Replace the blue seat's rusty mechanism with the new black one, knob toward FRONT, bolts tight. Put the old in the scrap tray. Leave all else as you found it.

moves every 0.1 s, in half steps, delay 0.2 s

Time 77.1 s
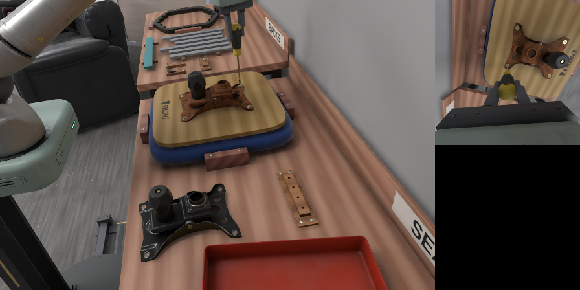C536 R504594522500600500403500475031e438523461

R500498500500618500500
R500500500500618500500
R502500498500616500500
R502500498500618500500e493500509
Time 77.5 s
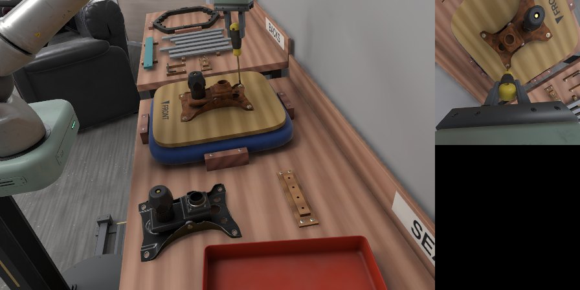C536 R504594521500600500421500561031e435521465

R500498498500618500500
R500498498500618500500
R500500500500618500500
R500500500500616500500
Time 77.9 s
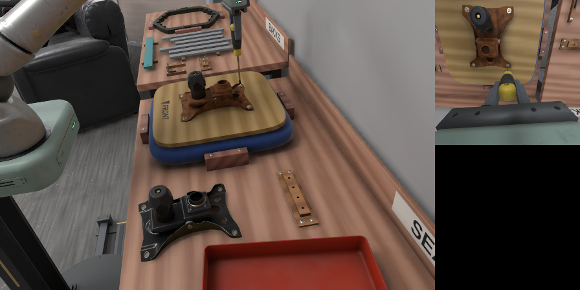C536 R505594521500600500509500600031e433521468

R500500498500616500500
R498498498500618500500
R498500498500618500500
R498500500500618498500
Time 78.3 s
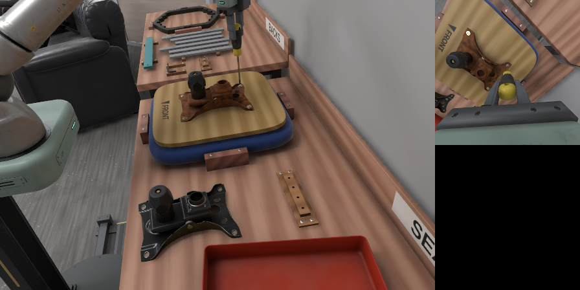C536 R505594521499600500577500564031e431521471

R500500500500618498500
R498500500500618500500
R498500500500618500500
R498500500500616500500
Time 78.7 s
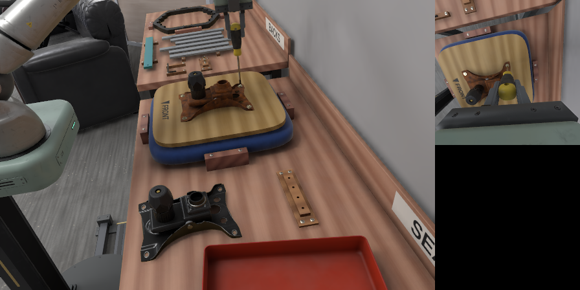C536 R504594521500600500598500480031e428521475

R498502500500608500500
R500508500500568500500
R500512500500516498500
R500510500500454500500
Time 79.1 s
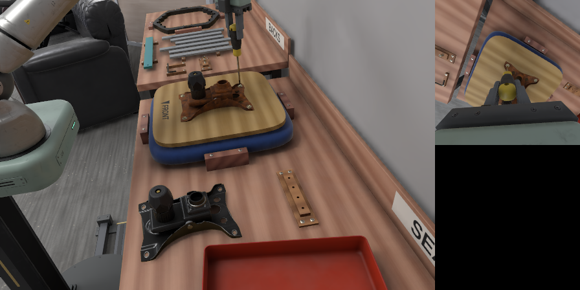C536 R504595521500600500559500419031e426521478

R502504500500406500500
R502504498500386500500
R502504498500382500500
R502504500500382500500
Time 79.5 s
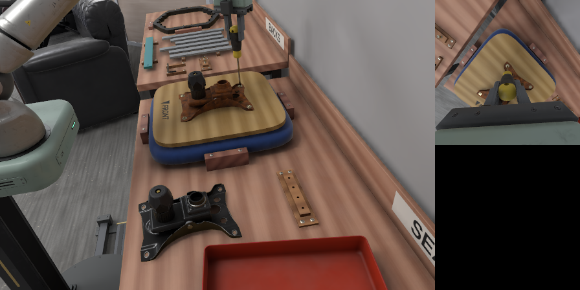C536 R504595521500600500593500464031e427521476

R504504499498380500500
R502504500500380500500
R502504500500380500500
R502504500500382500500
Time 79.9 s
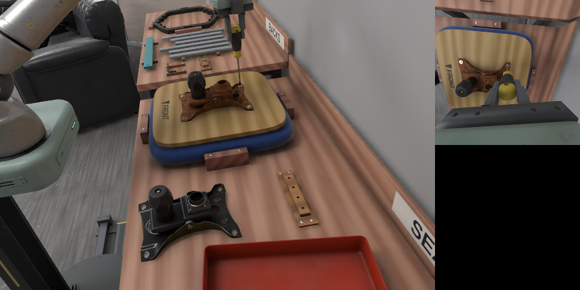C536 R504595521500600500580500560031e430521472

R502504502498382500500
R502504502498382500500
R502504500500382500500
R502504500500380502500
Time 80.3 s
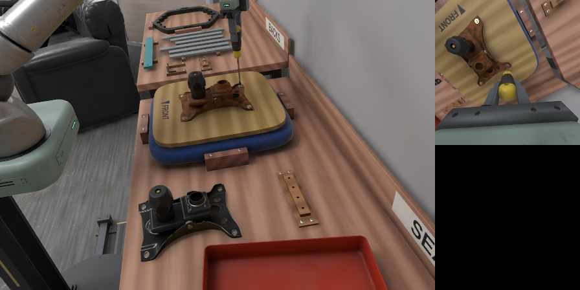C536 R504595521500600499515500599031e432521469

R500504502500380500500
R500504502500382500500
R500504500500382500500
R500504500500380500500e517504477
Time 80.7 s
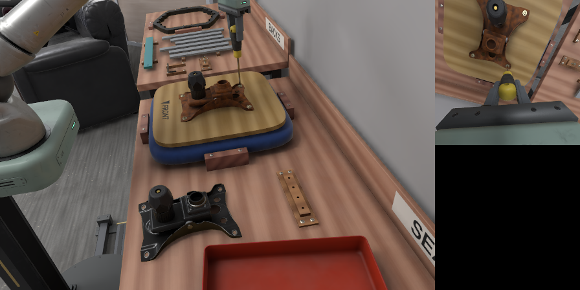C536 R504595521500600500432500573031e435522465

R500504500500380500500
R500504500500382500500
R500504500500382500500
R500504500500382500500
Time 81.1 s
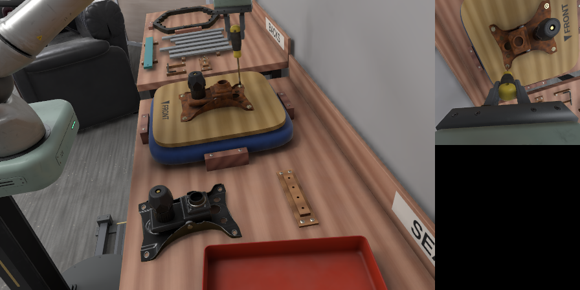C536 R504595522500600500400500492031e438523461

R500504498500382500500
R500504498500382500500
R500504498500382500500
R500504498500380500500
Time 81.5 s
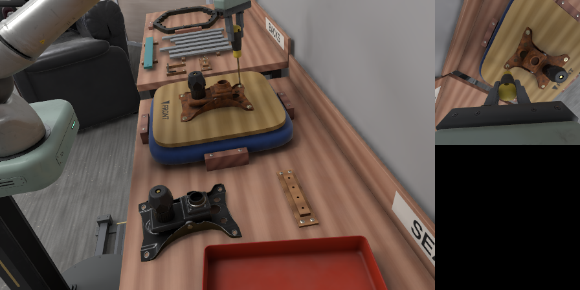C536 R504595521500600500444500417031e440524458

R500504498500380500500
R502504498500382500500
R502504498500390500500
R502504498500432500500
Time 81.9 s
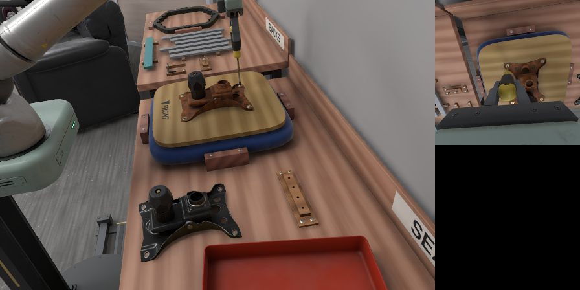C536 R504595521500600500530500405031e443526455

R502504500500476500500
hold
hold
R500496500
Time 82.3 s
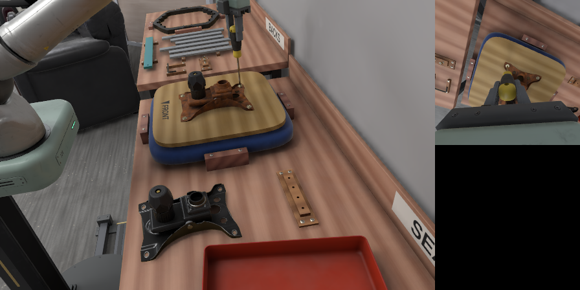C536 R504595521500600500558500418031e443527454

R500488500500508500500
R500488500500550500500
R500494502500594500500e495496507
R500498502500614500500
R500500500500618500500
